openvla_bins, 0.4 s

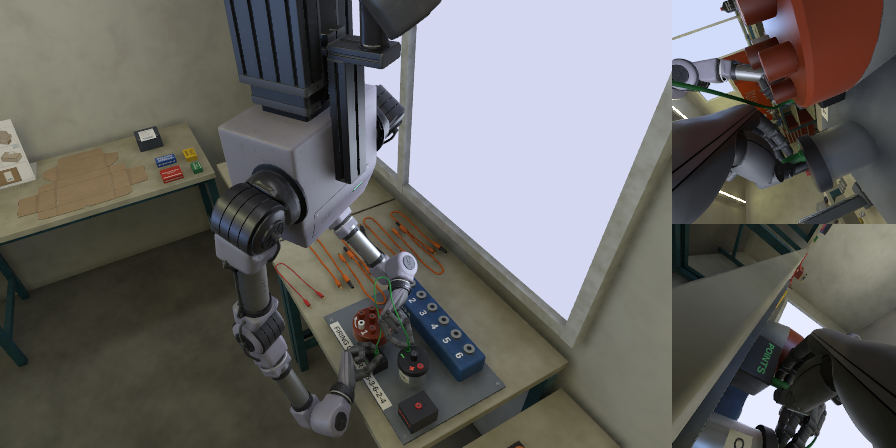R 109 361 1264, 88 -34 32, -47 -62 63, 10, tips 12 34 124, 21 59 125, 5 59 126, -12 43 56, -28 40 51. L 188 315 1219, 46 76 -45, 88 -33 34, 8, tips 14 -35 124, 21 -59 126, 5 -59 126, -12 -43 56, -28 -40 51. Base. Camera 1983, -6 -77 -64

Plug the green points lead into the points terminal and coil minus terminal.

109 132 118 128 128 128 43 129 125 128 128 132 128 128 132 128 128 127 131 128 127 130 119 112 140 128 126 130 42 128 132 128 128 125 128 128 124 128 128 129 130 128 129 130 128 128 128
